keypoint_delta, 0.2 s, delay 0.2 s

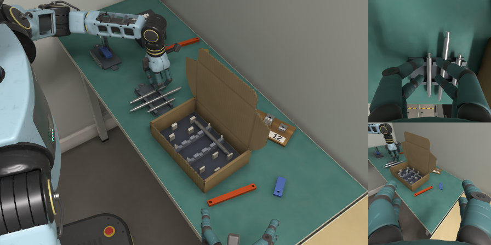R 100 691 295, 23 38 90, 97 -10 -21, 112, tips 19 -66 131, 19 66 131, -19 66 131, -19 -66 131. L -92 920 913, 0 100 0, 55 0 -83, 20, tips 19 18 131, 19 -18 131, -19 -18 131, -19 18 131. Base. Camera 1777, 0 78 62, 100 1 0

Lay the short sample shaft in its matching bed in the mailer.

R500500500 L493525497502499497497499504t500501501i500500500m500500500r500500500 B500500500
